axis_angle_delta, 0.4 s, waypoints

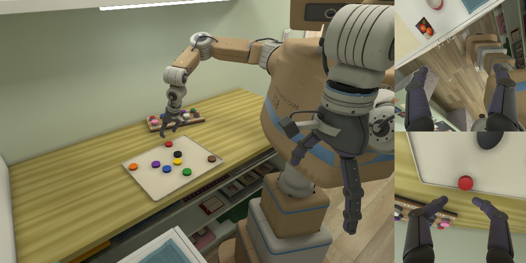R 448 -379 69, 20 -26 -95, 79 62 0, 47, tips 0 -33 146, 0 31 147. L 225 342 369, 0 0 -100, 0 -100 0, 126, tips 0 75 146, 0 -74 147. Base. Camera 465 595 661, -13 -84 -52, -98 17 -3

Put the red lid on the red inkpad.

right position: 0.7 1.3 -2.1; rotation: -0.51 -0.42 -0.75 4.5; gripper: 4.8; thumb: 0.0 0.0 0.0; index: 0.0 0.0 0.0
left position: 0.0 0.0 0.0; rotation: -0.63 -0.76 0.16 0.1
base: 0.0 0.0 0.1
